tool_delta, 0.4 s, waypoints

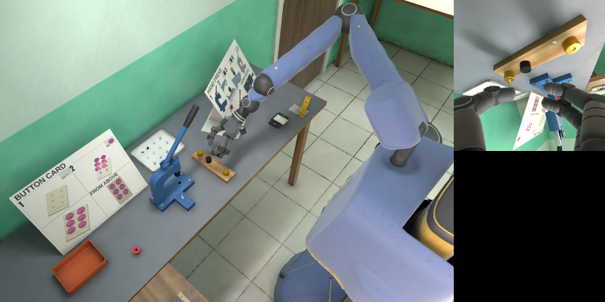R -101 1137 927, -64 69 -32, 27 -18 -94, 46, tips 0 -35 158, 15 33 160, -15 33 160. Camera 1238, -2 78 63, 100 3 0

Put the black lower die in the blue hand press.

R522492499517497521501i500500500m500500500
